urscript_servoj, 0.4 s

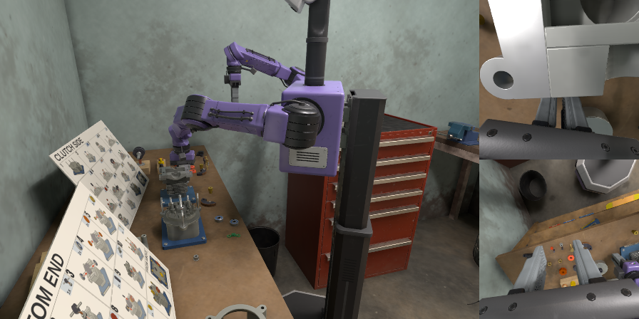R joints 122 73 84 112 -17 -140 72, 420 -330 318, 0 0 -100, -39 92 0, 42. L joints 96 -2 57 60 -45 -77 5, 554 -31 29, 0 0 -100, 95 30 0, 13. Torso joints 785. Base. Camera 1 1001 534, 27 -90 -34, -96 -28 -1
servoj([2.1369, 1.2790, 1.4595, 1.9562, -0.3022, -2.4509, 1.2653]) # right
rq_move(142) # right
servoj([1.6793, -0.0408, 1.0019, 1.0553, -0.7815, -1.3479, 0.0919]) # left
rq_move(219) # left
set_torso([0.785])
set_base([0.000, 0.000, 0.0000])

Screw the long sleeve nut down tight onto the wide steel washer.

servoj([2.1381, 1.2803, 1.4595, 1.9582, -0.3012, -2.4516, 1.2665]) # right
servoj([1.7342, -0.0252, 1.0137, 1.0918, -0.7441, -1.3813, 0.1101]) # left
rq_move(255) # left
set_base([0.000, 0.000, -0.0005])
